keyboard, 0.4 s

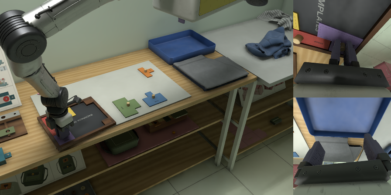R 226 615 1527, 0 100 0, 71 0 70, 94. L -311 788 817, 0 100 0, 75 0 -66, 12. Base. Camera 826, 0 60 80, 100 -1 0

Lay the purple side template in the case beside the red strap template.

L> a1 f1 z12
